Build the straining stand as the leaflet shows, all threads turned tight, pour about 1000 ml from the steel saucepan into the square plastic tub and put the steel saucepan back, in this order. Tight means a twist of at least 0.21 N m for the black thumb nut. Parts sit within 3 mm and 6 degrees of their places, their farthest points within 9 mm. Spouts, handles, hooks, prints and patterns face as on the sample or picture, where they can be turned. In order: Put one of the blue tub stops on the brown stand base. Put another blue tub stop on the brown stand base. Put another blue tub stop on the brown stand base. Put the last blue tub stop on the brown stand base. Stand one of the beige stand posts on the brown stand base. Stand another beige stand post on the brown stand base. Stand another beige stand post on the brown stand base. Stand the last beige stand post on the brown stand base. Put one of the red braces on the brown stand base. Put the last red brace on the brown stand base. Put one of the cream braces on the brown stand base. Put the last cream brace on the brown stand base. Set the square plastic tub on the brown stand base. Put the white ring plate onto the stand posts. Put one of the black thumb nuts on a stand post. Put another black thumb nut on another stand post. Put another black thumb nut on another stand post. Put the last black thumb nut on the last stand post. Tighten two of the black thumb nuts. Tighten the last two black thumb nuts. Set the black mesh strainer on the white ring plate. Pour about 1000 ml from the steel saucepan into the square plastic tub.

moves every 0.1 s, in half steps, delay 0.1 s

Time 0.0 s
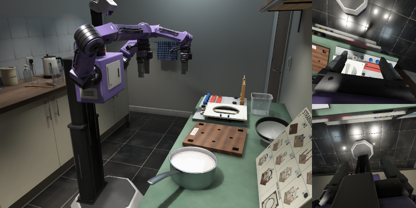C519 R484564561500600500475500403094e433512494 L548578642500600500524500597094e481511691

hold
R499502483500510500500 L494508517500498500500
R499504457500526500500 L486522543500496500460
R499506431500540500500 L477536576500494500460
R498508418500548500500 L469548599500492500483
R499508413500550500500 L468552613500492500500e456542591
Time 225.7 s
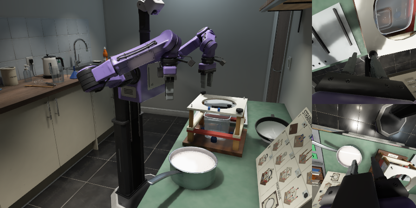C519 R512571482500600500497500600042e435549480 L571585571500600500425500434045e582519654

L585560600502456501500
L584564599503456499500
L582566598501456498500
L583568596501456498500
L583568596501456498500
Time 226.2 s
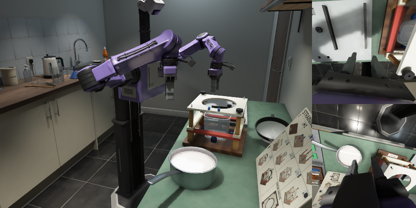C519 R513571482500600500497500600042e435549480 L589596591500600500448500415045e584529674

L583570596501456498500e489564576
L583570596501456498500e486568574
L583570596500456500500
L585570597502456501500
L582572598502454501500
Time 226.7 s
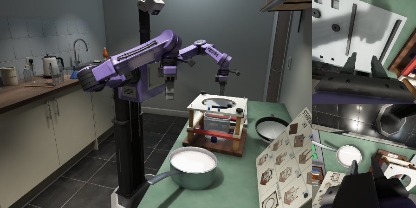C519 R513571482500600500497500600042e435549480 L605610610500600499477499403045e581542690

L582572598503454499500
L581570595501456498500
L575562586501460498500
L562552573501468498500
L541534548501478498500
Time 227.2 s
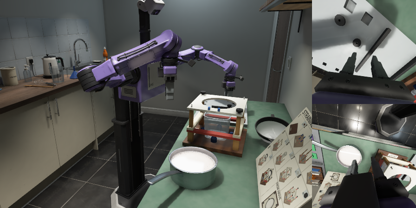C519 R513571482500600500497500600042e435549480 L622625630499600500508500400045e577552699

hold
L507504507
hold
hold
hold
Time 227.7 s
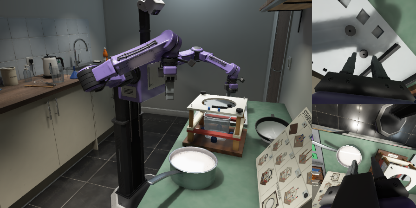C519 R513571482500600500497500600042e435549480 L627629636500600500517500402045e576553700

L499518502
L497536501
L497552501
L500550500
L500536500
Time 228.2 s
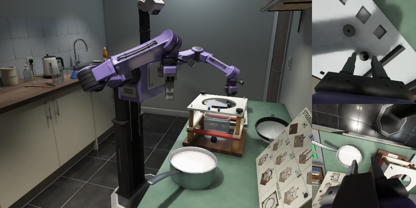C519 R513571482500600500496500600042e436549480 L626634636500600500517500402045e577554699

hold
hold
hold
L500500500500500500460
L500500500500500500460
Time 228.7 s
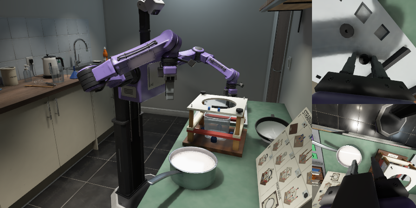C519 R513571482500600500496500600042e436549480 L626638636500600500517500402045e578554698

L500500500500500500460
L500500500500500500490
L500500500500500500490
L500500500500500500490
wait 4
L500474500
L499448497
L497428479500504500500
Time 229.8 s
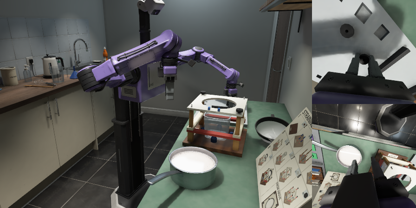C519 R513571482500600500497500600042e435549480 L627636636500600500517500401028e578554698

L492426457500508500500e509480487
L487430425500516500500
L482434398500520500500
L480436383500522500500
L479438374500522500500
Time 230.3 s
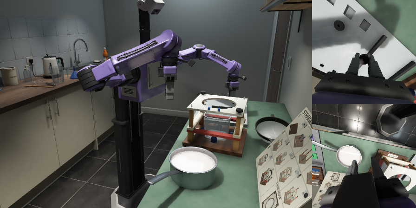C519 R513571482500600500496500600042e435549480 L625622624500600500509500400028e580549695

L479436374500522500500
L479438374500524500500
L479436374500524500500
L479438374499524502500e516460398
L479436374497524501500e511468398
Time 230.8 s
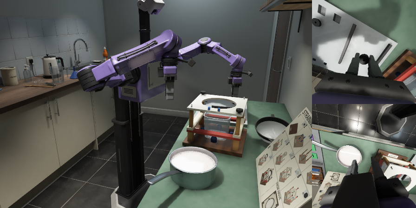C519 R513571482500600500496500600042e435549480 L621610601500600501494501400028e587536675

L479438374497524501500e507474397
L479438374498524499500e500476393
L479438374500524500500e494478387
L477440373500522500500e488484385
L477438373498522499500e484490385
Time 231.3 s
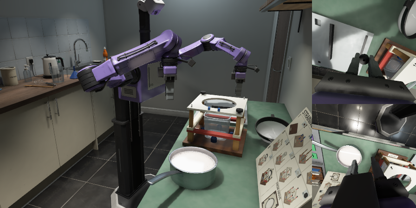C519 R513571482500600500497500600042e436549480 L617596572500600501475501403028e588530653

L477442373498524499500
L480446376498524499500
L481454385498522499500
L483464404498516499500
L488476438498510499500
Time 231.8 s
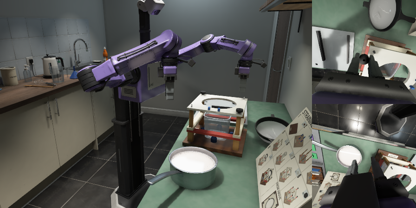C519 R513571482500600500497500600042e436549480 L612585547500600501460500408028e583529628

L496488469
hold
R501498503
hold
hold
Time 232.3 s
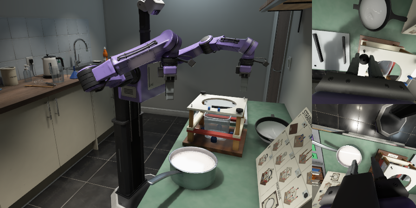C519 R513571482500600500496500600042e436549480 L611583541500600500457500410028e580531619

L504514498
L509528497
L511536498
L508534498
L506528499
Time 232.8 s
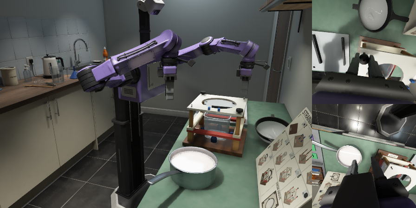C519 R513571482500600500497500600042e436549480 L613587541500600500457500410028e580532618

L501524498500502500500
L500516500
hold
hold
hold
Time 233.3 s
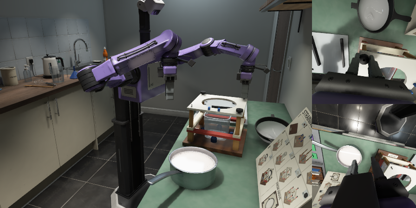C519 R513571482500600500497500600042e436549480 L613591540500600500457500410028e581534618

hold
L499504502
L500508500500500500514
hold
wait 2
L499496502
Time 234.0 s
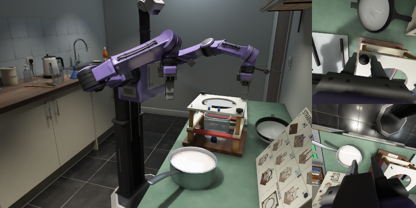C519 R513571482500600500497500600042e436549480 L613592540500600500457500410042e581535618

L499472502500498500500
L500446507
L505442525500492500500
L512460548500486500500e513476546
L521494582500476500500
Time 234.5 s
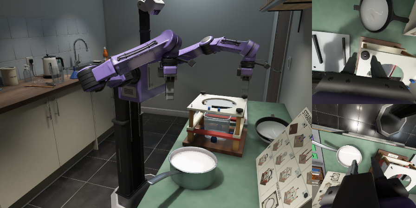C519 R513571482500600500497500600042e436549480 L613585542500600500459500409042e581532619

L530522609500470500503
L535540627500464500500
L535550634501462503500
L532552635501462503500e522504621
L530556634502462501500e516514620
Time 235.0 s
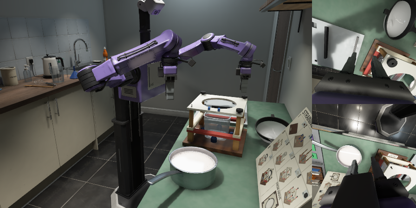C519 R513571482500600500496500600042e436549480 L619589562501600500478500403045e586528640

L532558632502462501500
L534560631500460500500
L534560631502460501500
L533560633502460501500
L532560632502462501500
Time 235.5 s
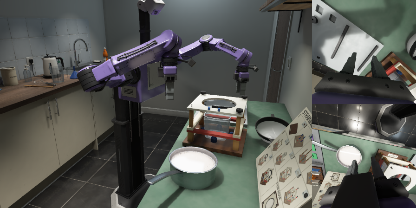C519 R513571482500600500497500600042e435549480 L626602592500600500508500400045e588531664

L533558633500462500500e484542599
L533560633500462500500e480546594
L534560631500460500500e476550589
L533562630502460501500e474552581
L533560630502460501500
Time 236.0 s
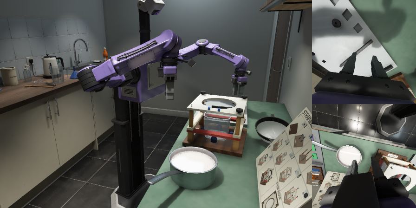C519 R513571482500600500497500600042e436549480 L633614620500600499535500406045e584539684

L533560630503460499500
L533558630501462498500
L529554618501466498500
L524546599500470500500
L515530565
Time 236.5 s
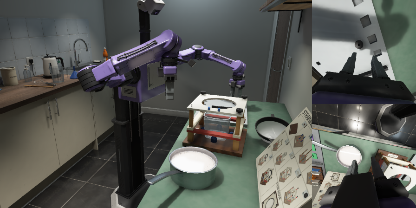C519 R513571482500600500496500600042e435549480 L639626646500600499559500419045e578550698

hold
hold
hold
hold
hold
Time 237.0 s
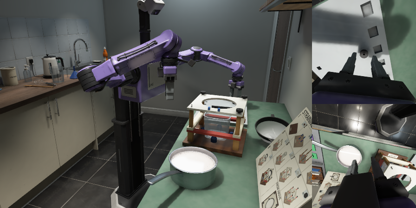C519 R513571482500600500497500600042e435549480 L640629652500600500564500423045e576553701

L500518500
L500534500502498501500
L500550500
L500548500
L500536500
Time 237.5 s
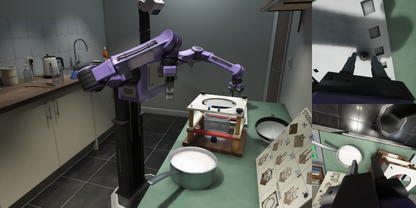C519 R513571482500600500496500600042e435549480 L640634652499600501564501423045e577553699

hold
L500506500499500497500
L500500500
hold
L500500500500500500460
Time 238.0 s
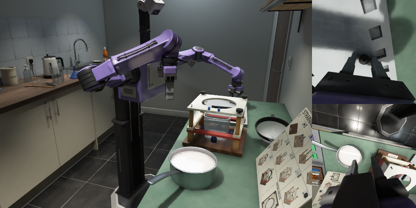C519 R513571482500600500496500600042e436549480 L640638652500600501564500423045e578553698

L500500500500500500460
L500500500500500500471
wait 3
L500474500
L498448496
L488428482500504500500
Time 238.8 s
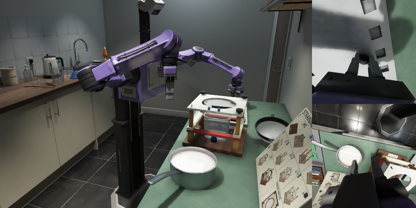C519 R513571482500600500497500600042e435549480 L640637652500600501564500423029e577553699

L473430464500510500500
L453436436500516500500
L438444415501520503500e505486492
L426446400501524503500e512478481
L422448395501526503500e515464474
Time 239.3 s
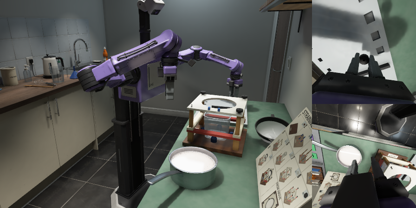C519 R513571482500600500497500600042e436549480 L633623641500600501557500418029e576551700

L420446391500526500500e517454466
L420446391500526500500
L420448391499526502500
L422448393499526502500
L422448393499526502500
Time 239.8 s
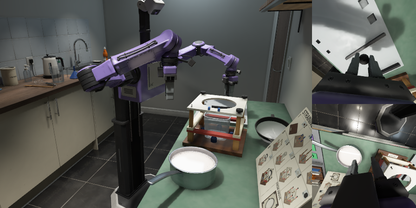C519 R513571482500600500496500600042e436549480 L617612619500600501541501409029e579543693

L422448393499526502500
L423448391499526502500e515444422
L421448390497526501500e513450418
L421448390497526501500e509452413
L421448390497528501500e505454408
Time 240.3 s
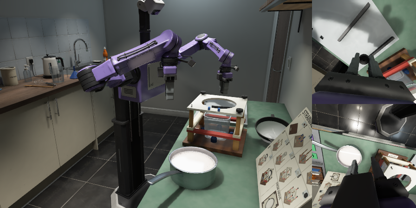C519 R513571482500600500497500600042e436549480 L602601597500600501524501403029e583530678

L423450391499528502500
L424450389499528502500
L422452388499526502500
L420456387499526502500
L419462386498526499500e481476393
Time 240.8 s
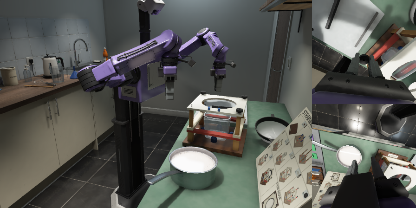C519 R513571482500600500497500600042e436549480 L586591574500600501505501400029e582520658

L419466386498526499500e478484391
L417472385497526501500e474492388
L414478385499526502500e468496387
L412484386499528502500e463502388
L410490388497528501500e457508386
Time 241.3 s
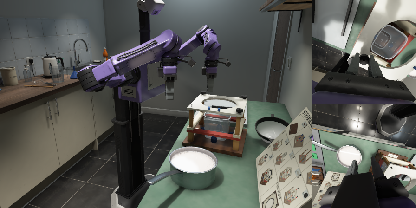C519 R513571482500600500497500600042e436549480 L569585551500600501486501401029e578516635

L409492387497528501500e450516389
L409494387497526501500e444522391
L409492387497526501500
L411494391497526501500
L419494400497524501500
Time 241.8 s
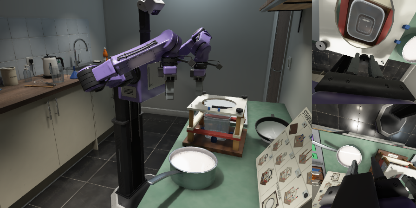C519 R513571482500600500497500600042e436549480 L551583528500600501468501405029e567519612

L433496416497520501500
L456496446
hold
hold
hold
